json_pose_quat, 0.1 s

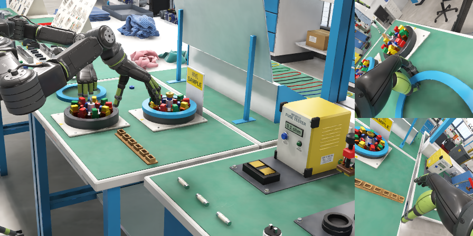R 382 -402 192, 1 1 -100, 99 -16 0, 96, tips 15 -12 123, 21 106 124, 4 106 125, -13 107 122, -28 104 102. L 417 132 15, 0 0 -100, 30 95 0, 20, tips 15 -28 125, 24 -62 126, 6 -62 125, -10 -40 66, -22 -39 59. Base. Camera -258 -1698 733, 48 79 -38, 86 -51 3
{"right": {"position": [0.382, -0.402, 0.192], "rotation": [0.000, -0.760, -0.649, -0.004], "gripper": 0.096, "thumb": [0.015, -0.012, 0.123], "index": [0.021, 0.106, 0.124], "middle": [0.004, 0.106, 0.125], "ring": [-0.013, 0.107, 0.122], "little": [-0.028, 0.104, 0.102]}, "left": {"position": [0.417, 0.132, 0.015], "rotation": [0.002, 0.152, 0.988, -0.002], "gripper": 0.020, "thumb": [0.015, -0.028, 0.125], "index": [0.024, -0.062, 0.126], "middle": [0.006, -0.062, 0.125], "ring": [-0.010, -0.040, 0.066], "little": [-0.022, -0.039, 0.059]}, "base": [0.000, 0.000, 0.000]}

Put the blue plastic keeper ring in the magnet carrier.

{"right": {"position": [0.382, -0.401, 0.192]}, "left": {"gripper": 0.002, "thumb": [0.020, -0.066, 0.107], "index": [0.021, -0.044, 0.118], "middle": [0.005, -0.046, 0.117], "ring": [-0.010, -0.040, 0.064], "little": [-0.021, -0.039, 0.056]}}
